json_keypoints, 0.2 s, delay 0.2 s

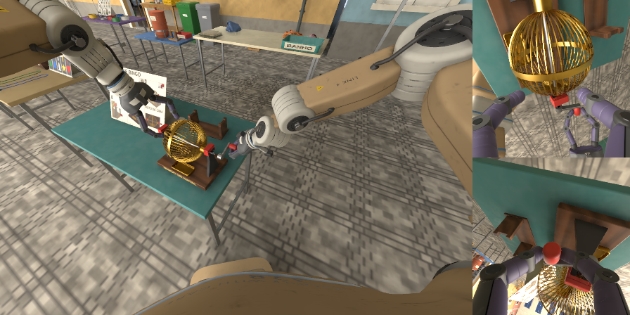R 511 -72 171, 58 31 -75, -74 58 -34, 16, tips 0 -16 146, 0 16 146. L 553 144 268, 13 -39 -91, 65 -66 38, 64, tips 0 41 146, 0 -40 147. Base. Camera 100 -13 593, 64 -10 -76, -16 -99 0
{"right": {"points": [440.7, -108.9, 260.8, 524.1, -82.6, 176.7, 497.5, -61.6, 164.5], "thumb": [0.0, -16.1, 145.8], "index": [0.0, 16.4, 146.0]}, "left": {"points": [537.7, 190.9, 377.2, 581.0, 116.3, 283.7, 525.7, 171.6, 252.0], "thumb": [0.0, 40.6, 146.3], "index": [0.0, -40.5, 146.9]}, "base": [0.0, 0.0, 0.000]}

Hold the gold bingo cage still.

{"right": {"points": [440.4, -108.6, 261.1, 518.3, -77.9, 174.5, 502.9, -65.7, 167.4], "thumb": [0.0, -2.8, 140.6], "index": [0.0, -2.7, 138.0]}, "left": {"points": [547.7, 193.1, 355.0, 595.6, 117.9, 264.1, 534.5, 166.3, 231.3], "thumb": [0.0, 40.5, 146.4], "index": [0.0, -40.4, 147.0]}, "base": [-0.1, 0.2, 0.000]}
